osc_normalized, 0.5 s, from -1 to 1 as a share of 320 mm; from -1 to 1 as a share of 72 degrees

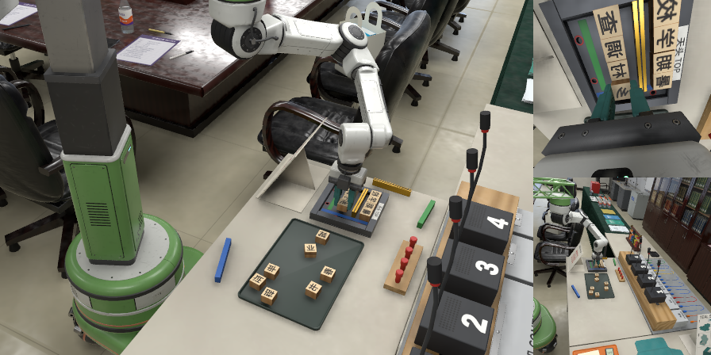R 640 -111 48, 0 1 -100, 92 -40 0, 29. Base. Camera 429 -1313 1042, -1 80 -61, 100 3 3

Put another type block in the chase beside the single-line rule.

[0.004, 0.004, -0.030, 0.000, 0.000, 0.000, 0.07, 0.000, 0.000, 0.000]
